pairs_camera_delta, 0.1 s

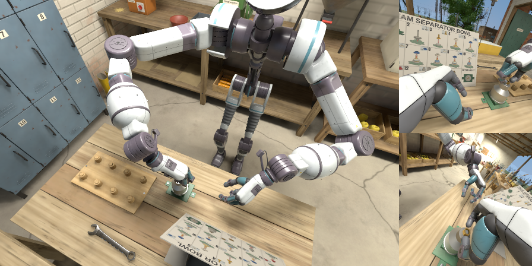R -91 198 833, -2 60 80, 93 30 -20, 15, tips 24 33 133, 26 83 135, 9 54 93. L 109 245 830, -65 19 73, 41 -72 56, 19, tips 21 -30 153, 22 -85 155, 9 -54 93. Base. Camera 899, 2 -61 -79

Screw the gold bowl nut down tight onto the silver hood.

R: position x=+0 y=+0 z=+0 rotation rx=+0.0 ry=-0.9 rz=-1.2 grip=-1 thumb thumb_x=+0 thumb_y=+1 thumb_z=+0 index index_x=+0 index_y=-1 index_z=+0 middle middle_x=-1 middle_y=+0 middle_z=+0 | L: position x=+0 y=+0 z=+0 thumb thumb_x=+0 thumb_y=+0 thumb_z=+0 index index_x=+0 index_y=+0 index_z=+0 middle middle_x=+0 middle_y=+0 middle_z=+0 | base forward=+0 left=+0 turn_left=+0.0
